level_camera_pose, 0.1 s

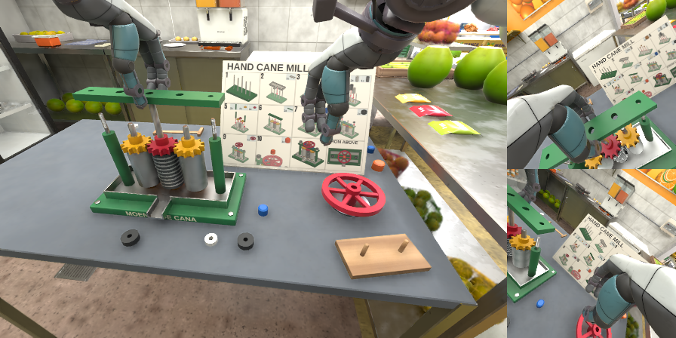R 125 180 375, 0 100 0, -13 0 99, 29, tips 21 34 153, 34 82 154, 9 83 154. L -201 132 433, 2 100 0, -12 1 -99, 41, tips 21 -27 153, 33 -89 154, 9 -89 154. Base. Head 7 36. Camera 396, 0 59 81, 100 0 0
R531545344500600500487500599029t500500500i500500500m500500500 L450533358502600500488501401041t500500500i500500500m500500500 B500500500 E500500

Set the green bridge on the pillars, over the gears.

L450534358502600500488501401026t502470492i499515497m499515495 E501500
